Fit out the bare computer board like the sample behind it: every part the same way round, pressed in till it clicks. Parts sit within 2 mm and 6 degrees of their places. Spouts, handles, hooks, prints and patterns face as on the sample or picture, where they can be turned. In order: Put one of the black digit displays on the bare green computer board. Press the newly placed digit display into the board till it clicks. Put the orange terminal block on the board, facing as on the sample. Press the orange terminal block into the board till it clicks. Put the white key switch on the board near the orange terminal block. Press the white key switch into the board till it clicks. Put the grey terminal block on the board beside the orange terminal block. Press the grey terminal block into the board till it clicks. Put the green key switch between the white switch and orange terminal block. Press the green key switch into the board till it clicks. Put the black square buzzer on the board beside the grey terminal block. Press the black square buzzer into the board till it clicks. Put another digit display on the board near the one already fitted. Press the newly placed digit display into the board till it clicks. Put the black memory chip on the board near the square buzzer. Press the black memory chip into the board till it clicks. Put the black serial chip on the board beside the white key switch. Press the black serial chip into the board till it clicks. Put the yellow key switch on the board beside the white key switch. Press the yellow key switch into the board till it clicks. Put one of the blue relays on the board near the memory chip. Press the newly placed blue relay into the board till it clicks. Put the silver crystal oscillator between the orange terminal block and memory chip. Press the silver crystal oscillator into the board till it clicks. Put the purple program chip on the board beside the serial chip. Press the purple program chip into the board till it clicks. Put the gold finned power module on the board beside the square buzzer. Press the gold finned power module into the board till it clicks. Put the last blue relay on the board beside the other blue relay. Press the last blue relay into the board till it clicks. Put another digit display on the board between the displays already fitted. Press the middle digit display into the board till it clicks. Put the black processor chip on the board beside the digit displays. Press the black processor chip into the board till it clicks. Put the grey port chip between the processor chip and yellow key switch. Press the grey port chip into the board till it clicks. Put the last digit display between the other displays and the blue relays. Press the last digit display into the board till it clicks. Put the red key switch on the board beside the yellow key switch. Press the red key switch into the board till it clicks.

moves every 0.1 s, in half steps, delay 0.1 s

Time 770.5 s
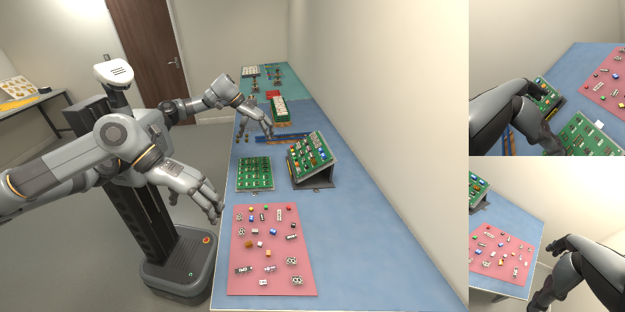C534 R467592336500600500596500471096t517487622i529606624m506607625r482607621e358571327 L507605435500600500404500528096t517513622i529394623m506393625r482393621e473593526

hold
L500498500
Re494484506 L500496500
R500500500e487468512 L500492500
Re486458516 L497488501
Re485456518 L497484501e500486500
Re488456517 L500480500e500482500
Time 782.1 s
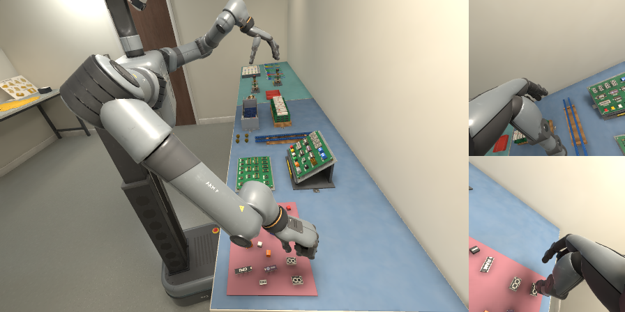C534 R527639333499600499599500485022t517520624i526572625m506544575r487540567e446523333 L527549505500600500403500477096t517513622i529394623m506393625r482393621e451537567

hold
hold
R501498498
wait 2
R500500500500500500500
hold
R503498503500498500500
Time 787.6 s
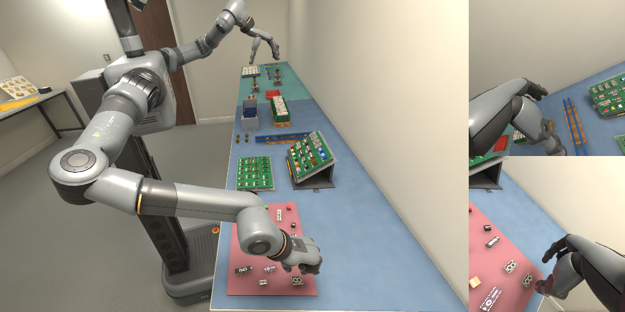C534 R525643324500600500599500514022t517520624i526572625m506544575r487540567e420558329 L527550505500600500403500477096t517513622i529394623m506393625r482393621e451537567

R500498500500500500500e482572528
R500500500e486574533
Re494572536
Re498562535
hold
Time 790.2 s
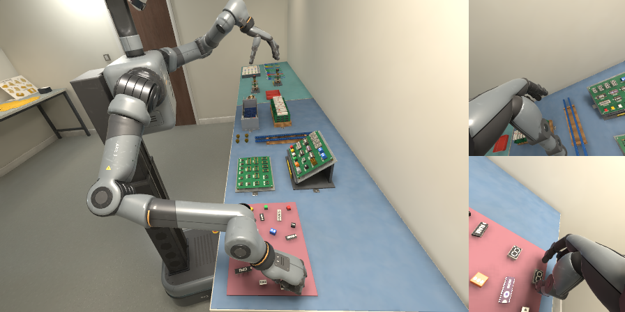C534 R517657322500600500598500479022t517520624i526572625m506544575r487540567e409592349 L526549505500600500403500477096t517513622i529394623m506393625r482393621e451537567

R498504499
hold
hold
R500508500
R499518502500502500500t500504500i500498500
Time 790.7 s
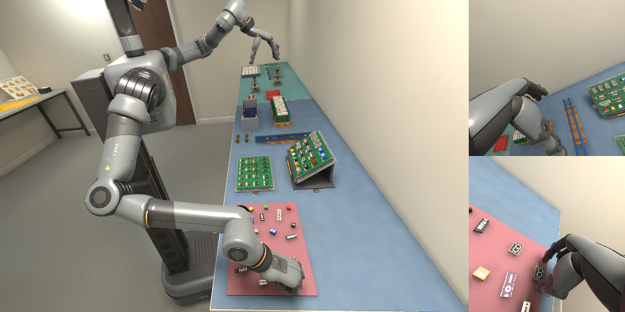C534 R516658321500600500598500479022t517520624i526572625m506544575r487540567e408592350 L527550505500600500403500477096t517513622i529394623m506393625r482393621e451537567

R501520503t500506500i500496500
R502516501
R500508500t500505500i500496500
Rt500504500i500496500
Rt500504500i500496500
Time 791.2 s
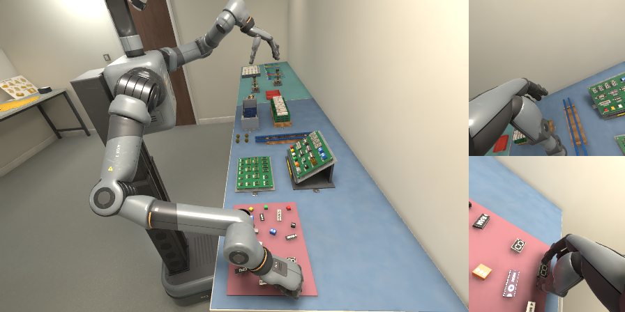C534 R516662322500600500598500479015t517525624i525569625m506544575r487540567e409594351 L527550505500600500403500477096t517513622i529394623m506393625r482393621e451537567

Rt500502499i500498499r500500499
Rt501506498i500494498m500500498r500500498
R501486503500498500500t501510497i499491497m500500497r500500497
R500472511500494500500m500500497r500500497
R499464538500480500500i499491498m500500497r500500497
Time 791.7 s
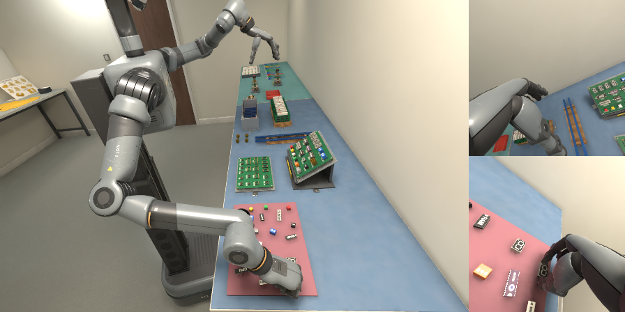C534 R516662322500600500598500479012t517527623i525567624m506544574r487540566e409593350 L527549505500600500403500477096t517513622i529394623m506393625r482393621e451537567

R498464565500462500500m500500497r500500497
R501472589500448500500m500500497r500500497
R502484604500440500500m500500497r500500497
R502492611502436501500e514472473
R503498613502436501500m500500497r500501497e526478475
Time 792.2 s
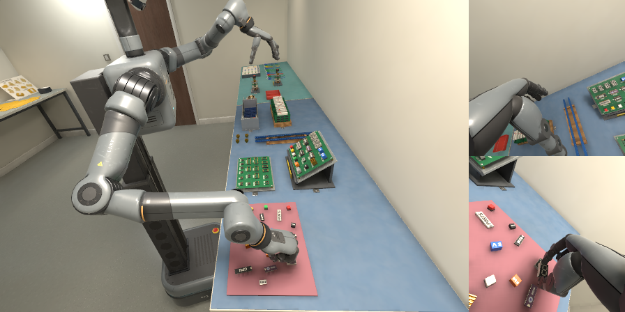C534 R516654340500600499599500516011t516528623i525567625m506544568r487540560e406585344 L526549505500600500403500477096t517513622i529394623m506393625r482393621e451537567

R503500613502436501500
R502498611502436501500t502508498m500500497
R502500611502436501500r500501499
R501500613503436499500
R502500611502436501500
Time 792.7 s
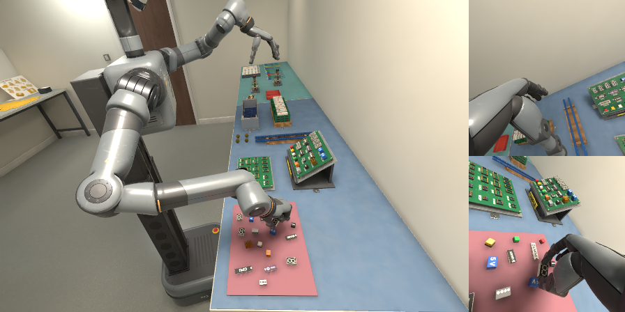C534 R517653368500600500576500565011t516528623i525567625m506544565r487541557e417580338 L527549505500600500403500477096t517513622i529394623m506393625r482393621e452537567

R502500611500436500500
R504498609500436500500
R503498611502436501500
R502498611502436501500
R502500611502438501500
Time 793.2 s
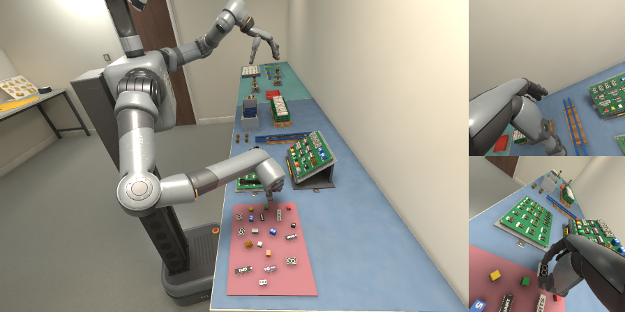C534 R517653398500600500526500597011t516528623i525567625m506544564r487542557e437584341 L527549505500600500403500477096t517513622i529394623m506393625r482393621e452537567

R502500609502438501500
R502498609502436501500
R502498611500438500500t503509498m500501499r500501499
R502500611500438500500
R502500611500438500500
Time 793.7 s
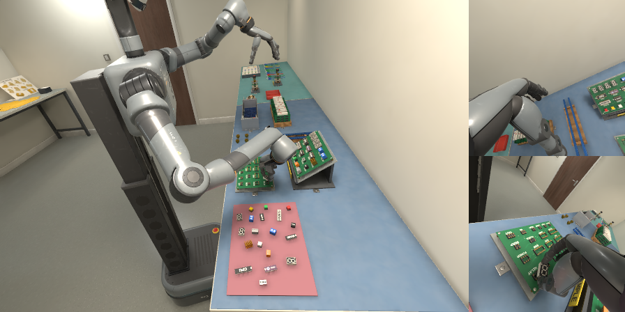C534 R517653432499600500460499592011t516528623i525567625m506544564r487542557e462591357 L527549505500600500403500477096t517513622i529394623m506393625r482393621e452537567

R502498611502438501500
R502500609502438501500
R502502604500440500500
R502502592501450498500
R501504575501460498500
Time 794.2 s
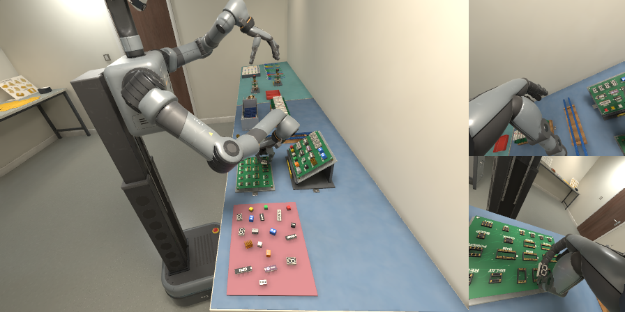C534 R518654459498600500418499558012t517528623i525567625m506545563r486543556e483591388 L527549505500600500403500477096t517513622i529394623m506393625r482393621e452537567

R499506551500472500500
R500508530500482500500
R500506513
hold
R500500500502500501500
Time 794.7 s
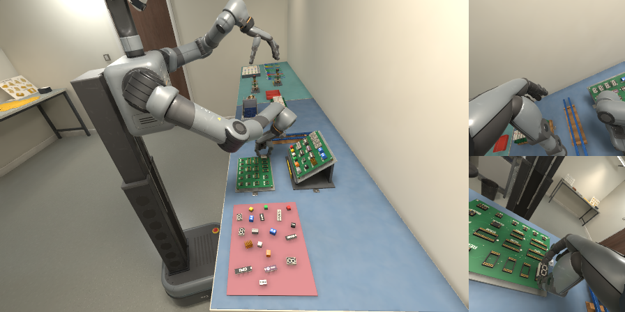C534 R518655474499600500405499531012t517528623i525567625m506545563r486543556e488587406 L527549505500600500403500477096t517513622i529394623m506393625r482393621e451537567

hold
hold
R502502501501498498500
R506506502501494498500
R504506501
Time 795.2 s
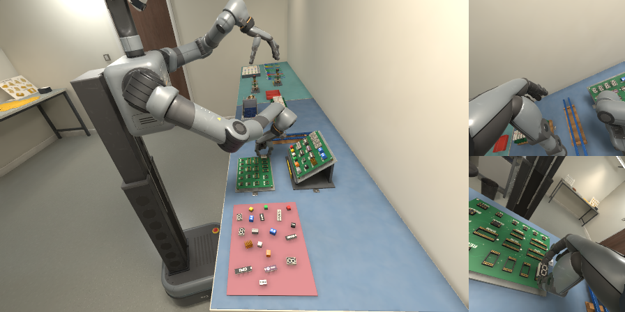C534 R518656474499600500405499530012t517528623i525567625m506545563r486543556e488587406 L527550505500600500403500477096t517513622i529394623m506393625r482393621e452537567

R499506502
R500508500
R500506500
R500504500
hold
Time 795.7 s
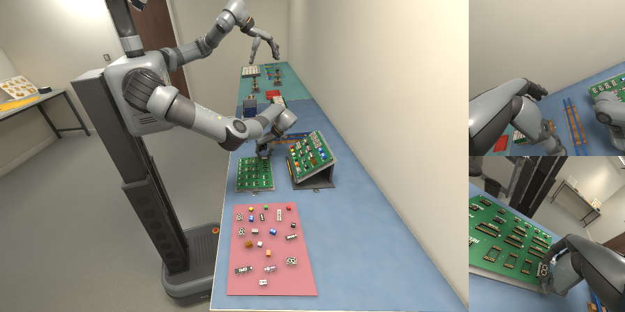C534 R519657475499600501404499528012t517528623i525567625m506545563r486543556e488587408 L527549505500600500403500477096t517513622i529394623m506393625r482393621e452537567

hold
R500498500
R500494500
R500492500
R499494497499500497500
R499496497
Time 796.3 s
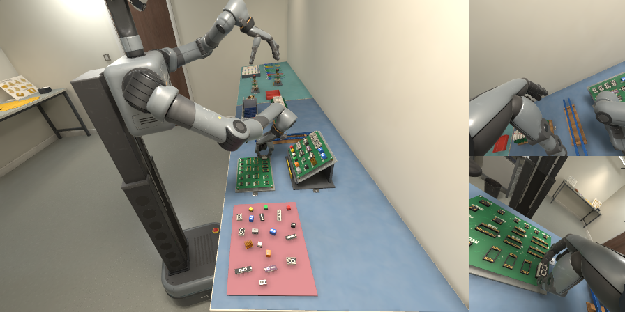C534 R519657475499600501404499528012t517528623i525567625m506545563r486543556e488587407 L527550505500600500403500477096t517513622i529394623m506393625r482393621e451537567

hold
hold
hold
R500500500501500503500
R499502502
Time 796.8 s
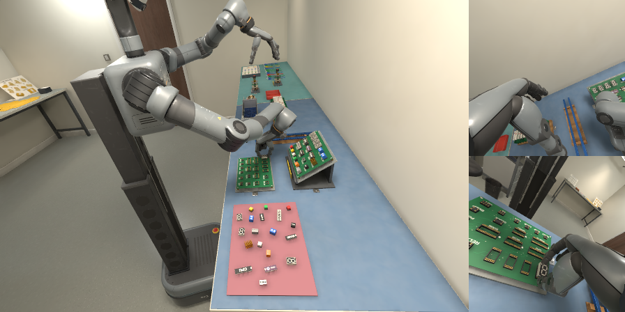C534 R519656475500600500404500528012t517528623i525567625m506545563r486543556e488587407 L527549505500600500403500477096t517513622i529394623m506393625r482393621e451537567

R499504502
R499504502
R499506502
R500506500
R500504500t501508498i499490497
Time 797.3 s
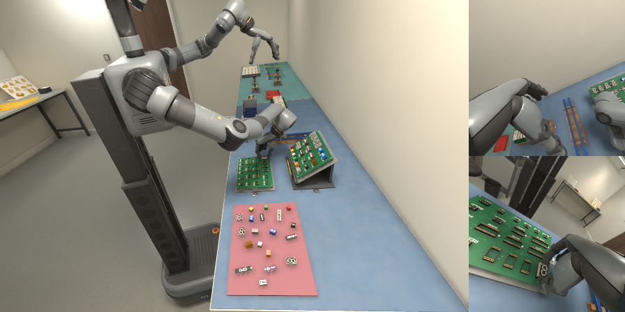C534 R519657475499600501404499528012t517528623i525567625m506545563r486543556e488587408 L527549505500600500403500477096t517513622i529394623m506393625r482393621e452537567

hold
hold
hold
Rt501504499i500495499
Rt500501500i500500501
R500498500t500499500i500501500
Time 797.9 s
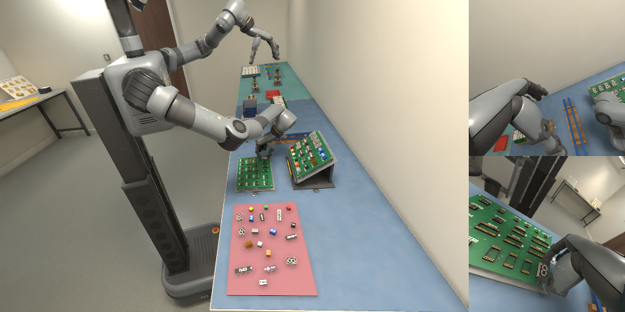C534 R519658475499600501404499528012t517527623i525566624m506545563r486543556e488587408 L527549505500600500403500477096t517513622i529394623m506393625r482393621e451537567

Rt500498500i500501500
Rt500498500i500502499
R500496500t500498500
R500490500
R501486498t500498500m500499505r500498504
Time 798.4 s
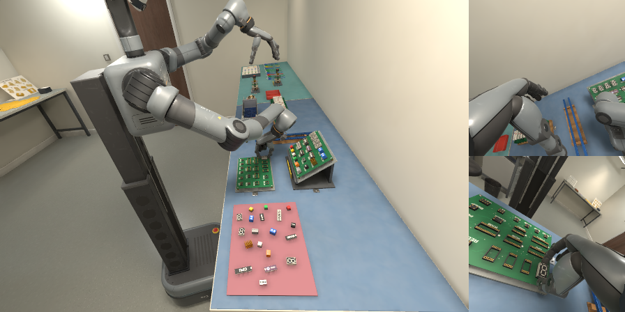C534 R519657475499600501404499528016t517525623i526569624m506545563r486543556e488587408 L527549505500600500403500477096t517513622i529394623m506393625r482393621e452537567

R507486498t500498500m500498507r500497506
R515488499498500499500m500499508r500498508
R526494498498498499500i500501501m500500506
R529500497499498497500m500501504r500500504
R520506498t500499500m500500503
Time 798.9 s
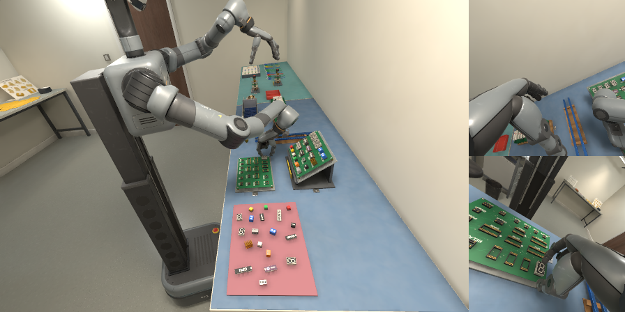C534 R522654474500600500404500528018t516523623i526570625m506543572r487540564e489585409 L527549505500600500403500477096t517513622i529394623m506393625r482393621e452537567

R505516498r500500502
R498526499m500500501
R498536499
R501536498
Ri500504501
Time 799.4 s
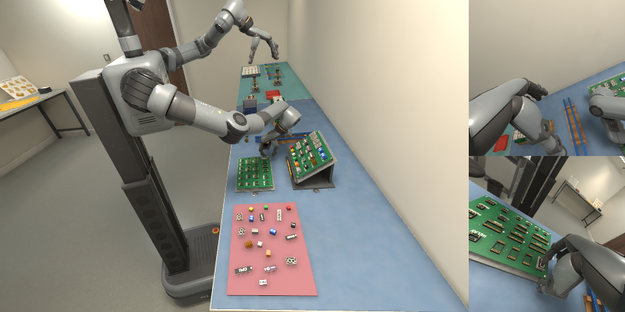C534 R524655475500600500404500527017t516522623i525568624m506544575r487540567e490583413 L525549504500600500403500477096t517513622i529394623m506393625r482393621e451537567

hold
Ri500506502
R503530497i500506503
R503518497i500507503
R503504492t500502501i500505503
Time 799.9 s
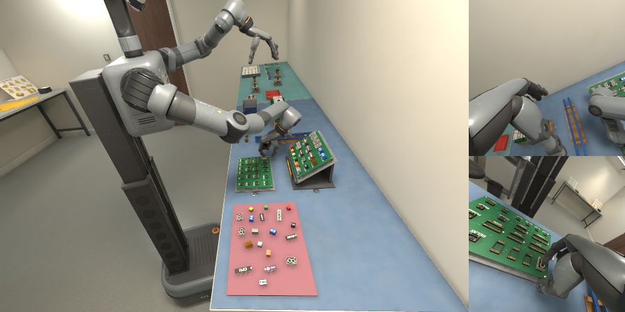C534 R523656475499600499404499527017t516522623i525568623m506544575r487540567e490583414 L526549504500600500403500477096t517513622i529394623m506393625r482393621e451537567

R499492472t501504500i500499501
R493482447501502498500t501505500i500496500
R488478413501504498500
R482482388501506498500t500506499i499493498m500500498r500500498
R482492375500508500500t500499500i500499500m500501500r500501500e472504380
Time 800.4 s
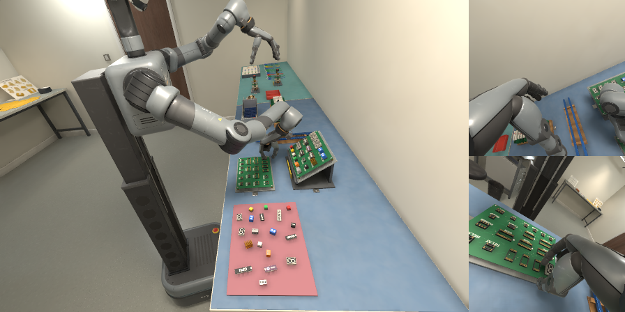C534 R523652464500600499404500529012t517526623i525566625m506544575r487540567e488587398 L527550505500600500403499477096t517513622i529394623m506393625r482393621e451537567

R485498374500506500500t500502500i500497500m500500499r500500499
R485500374499506502500t500499501i500502501m500500501r500500501
R485500374499506502500t500503500i500498500
R483500373499508502500t500499500i500502500
R481500373500508500500
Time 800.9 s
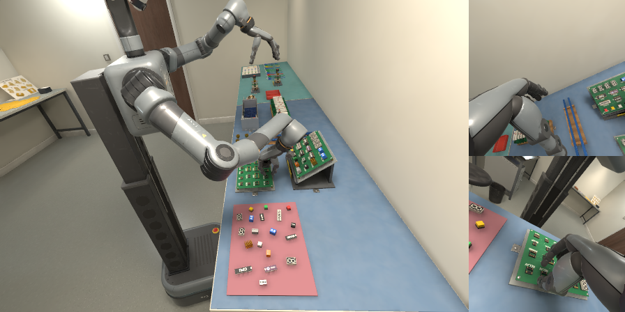C534 R518651429501600500406501535009t517528624i525563625m506544575r487540566e478586367 L527550505500600500403500477096t517513622i529394623m506393625r482393621e451537567

R483500373500506500500
R485502372499506502500
R485502374499506502500
R485500374500506500500
R483500373500506500500
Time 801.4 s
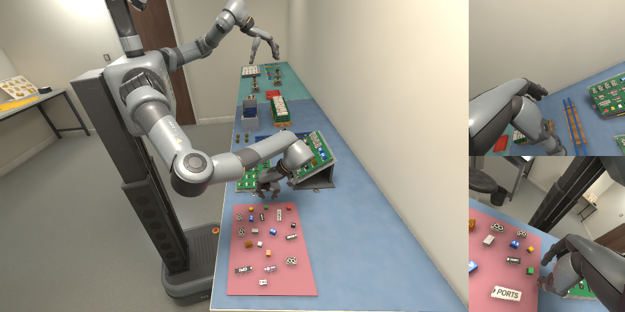C534 R514651394501600500409500541011t517527623i525565625m506544575r487540567e464577347 L527549505500600500403500477096t517513622i529394623m506393625r482393621e451537567

R483500373500508500500
R484504376500508500500e473458469
R487508381498506499500
R489514399497504501500
R489518422499504502500
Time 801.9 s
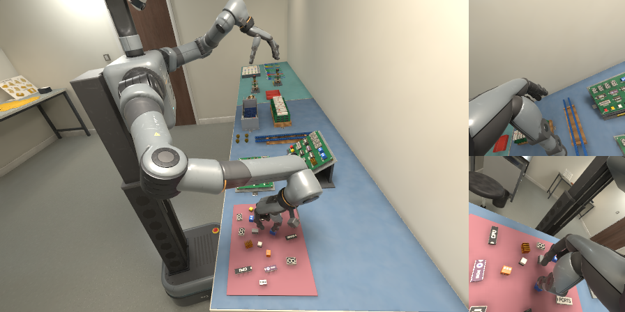C534 R509652360501600501412501547011t517527623i525565625m506544575r487540567e455566337 L526549505500600500403500477096t517513622i529394623m506393625r482393621e451537567

R494520451
R496520475
R497514490498500499500
hold
hold
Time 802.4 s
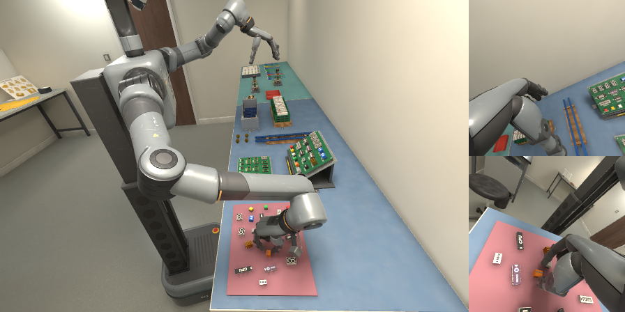C534 R508657347500600501413500549011t517527623i525565625m506544575r487540567e454567337 L527549505500600500403500477096t517513622i529394623m506393625r482393621e451537567

hold
R500510500500502500500
R500520500t500502500i500498500
R502522501500502500500t500505500i500496500
R502518501
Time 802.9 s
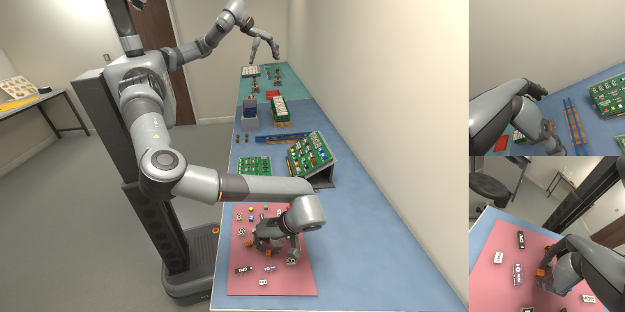C534 R507659347500600500413500550010t517528623i525565625m506544575r487540567e454569338 L527549505500600500403500477096t517513622i529394623m506393625r482393621e451537567

R500510500t500504500i500496500
Rt500504500i500496500
Ri500496500
Rt500499500i500499500
R500498500t500503499i500497499
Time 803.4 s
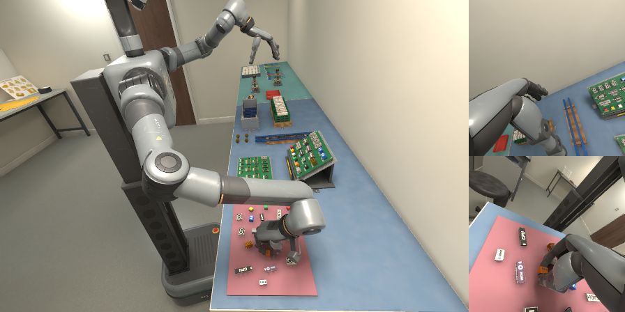C534 R508662347500600500413500550002t517533624i525559625m506544575r487540567e455570339 L527549505500600500403500477096t517513622i529394623m506393625r482393621e451537567

R500486500t501507497i500493497m500500497r500500497
R501472503t501511497i499491497
R499466510500510500500t501509497m500500497r500500497
R495468521499520502500m500500497r500500497
R491476537499534502500t502509498i499491497m500500497r500500497
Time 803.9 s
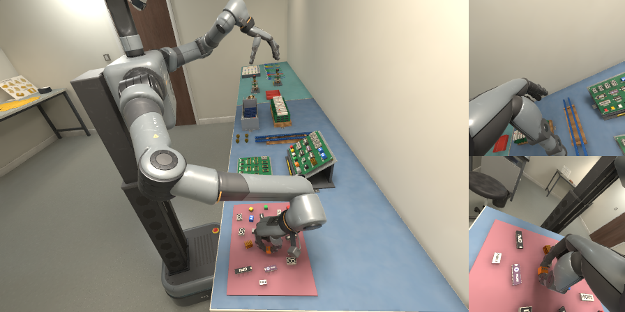C534 R508657348501600500415501553000t516535623i525558625m506544572r487540564e453567337 L527550505500600500403500477096t517513622i529394623m506393625r482393621e451537567

R489484549502548501500m500500497r500500497
R486492559502556501500m500500497r500500497
R485494562502560501500e466474482
R486496565502562501500m500500497r500501497
R486496565500562500500
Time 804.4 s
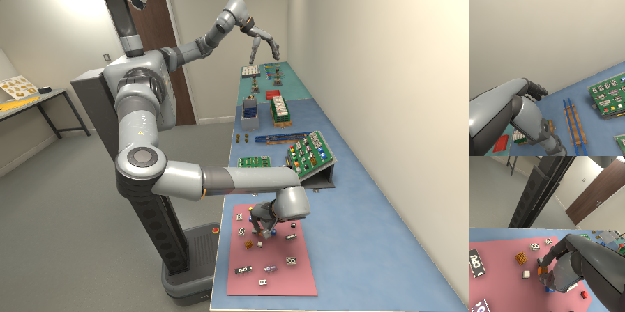C534 R505653361500600500446500584000t516535623i525558625m506544567r487540559e446562332 L527550505500600500403500477096t517513622i529394623m506393625r482393621e451537567

R486498565500562500500i499490496m500500497
R485500567503562499500m500501498r500501499
R486502565503562499500
R485502562500560500500
R487502557500554500500
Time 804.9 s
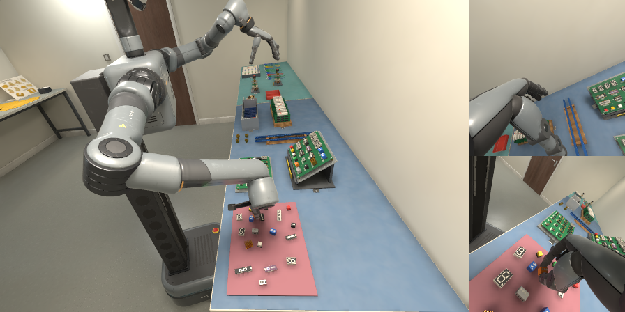C534 R501652379500600500502500600000t516535623i524558624m506545564r487542557e437553329 L527549505500600500403500477096t517513622i529394623m506393625r482393621e452537567

R489502549501550498500
R490502545501546498500
R491500544503538499500e477514498
R489498543503534499500e434566500
R489500537501534498500
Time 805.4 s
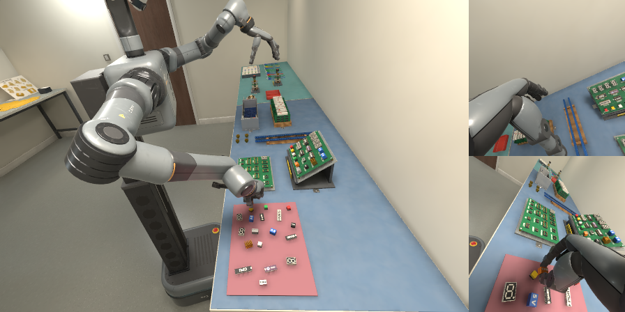C534 R498652393499600501545500589000t516535623i524558624m506545564r486542556e435548328 L527550505500600500403500477096t517513622i529394623m506393625r482393621e451537567

R490500541499542497500t503509498i499491497r500501500e399612528
R488502551499552497500e387630556
R487502561501560498500e384640589
R488500564501562498500e394632615
R486500565498562499500
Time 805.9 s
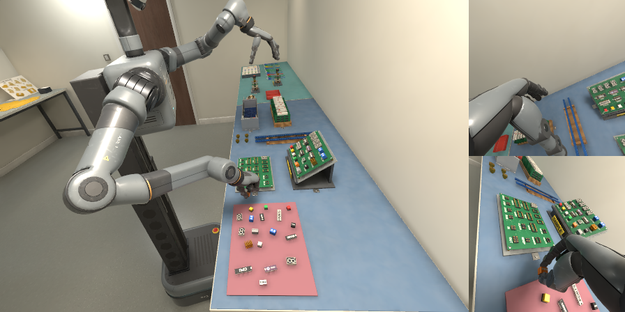C534 R495652406500600502579499561000t516535623i524558625m506545564r486543556e407579340 L527549504500600500403500477096t517513622i529394623m506393625r482393621e451537567

R486502565498562499500
R486502565498562499500
R485504567498560499500e457546642
R488504566498560499500e485530603
R488504564500560500500e516528563
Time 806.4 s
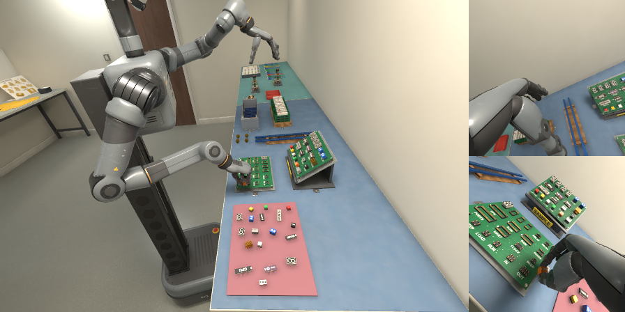C534 R491652422501600501599499513000t516535624i524558625m506545564r486543556e388601378 L527549505500600500403500477096t517513622i529394623m506393625r482393621e452537567

R491504556501552498500e532528537
R492506546499544497500e538526524
R493508533498534499500e535520516
R495510521500522500500e526514511
R498508512502510501500e513508507
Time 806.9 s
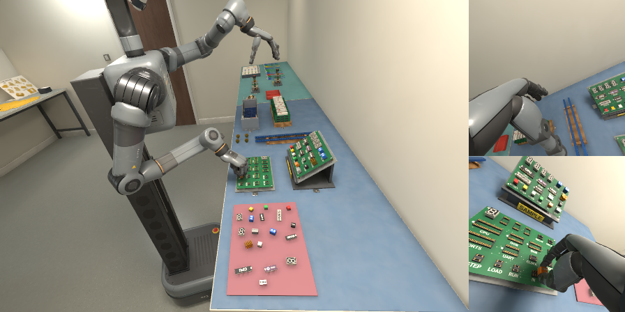C534 R488654437502600500593498465000t516535624i524558625m506545564r486543556e395608389 L527549505500600500403500477096t517513622i529394623m506393625r482393621e451537567

Re506502502
R500500500500500500500
hold
Rt503509497
R500500500500502500500
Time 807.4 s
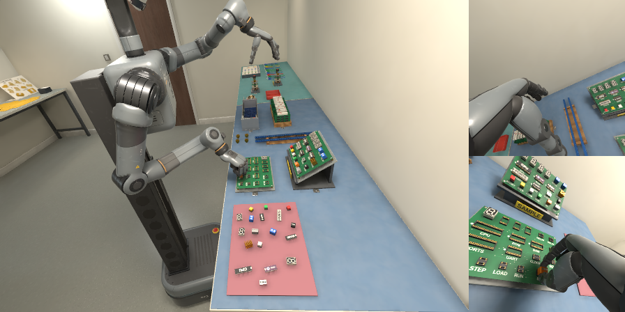C534 R488655439502600500591498458000t516535624i524558625m506545564r486543556e397609390 L527549505500600500403500477096t517513622i529394623m506393625r482393621e451537567

R503500499500504500500e510504495
R503502499500504500500e517506487
R501506496e516504484
R501506498e514502484
R501506498e516502484
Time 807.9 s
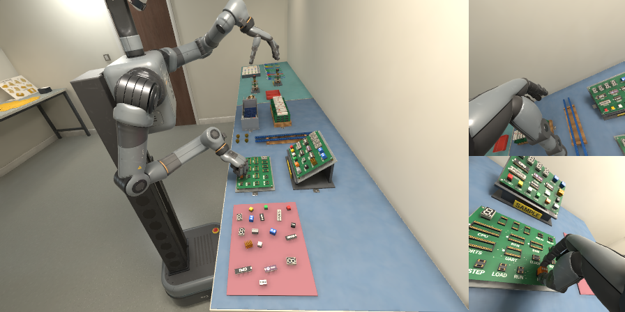C534 R488655439502600500590498456000t517535623i524558625m506545564r486543556e399610388 L527550505500600500403500477096t517513622i529394623m506393625r482393621e451537567

R500506500e512502489
Re506502496
hold
hold
hold
Rt501504499i499496499
